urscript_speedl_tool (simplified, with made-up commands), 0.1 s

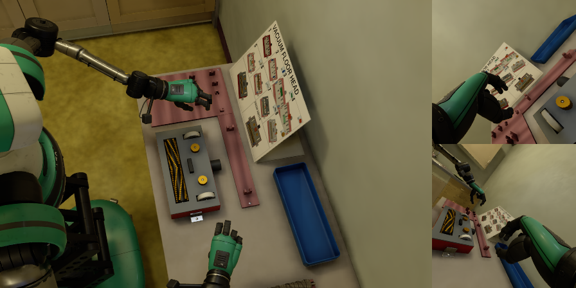R 82 1218 375, 15 77 63, 16 -64 75, 23, tips 15 28 125, 24 66 126, 6 66 125, -10 41 66, -21 39 60. L 11 1245 798, 44 88 16, -90 44 4, 42, tips 15 -18 124, 24 -75 126, 6 -75 125, -10 -40 66, -21 -39 59. Base. Camera 2171, 5 88 47, 100 -5 0

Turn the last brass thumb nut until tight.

right: speedl(in_tool([0.000, 0.000, 0.000, 0.00, 0.00, 0.00]), a=5)
right: rq_move(193)
right: set_thumb([0.000, 0.000, 0.000])
right: set_index([0.000, 0.000, 0.000])
right: set_middle([0.000, 0.000, 0.000])
right: set_ring([0.000, 0.000, 0.000])
right: set_little([0.000, 0.000, 0.000])
left: speedl(in_tool([-0.153, -0.019, 0.000, 0.45, -0.18, 0.04]), a=5)
left: rq_move(142)
left: set_thumb([0.000, 0.000, 0.000])
left: set_index([0.000, 0.000, 0.000])
left: set_middle([0.000, 0.000, 0.000])
left: set_ring([0.000, 0.000, 0.000])
left: set_little([0.000, 0.000, 0.000])
set_base([0.000, 0.000, 0.00])
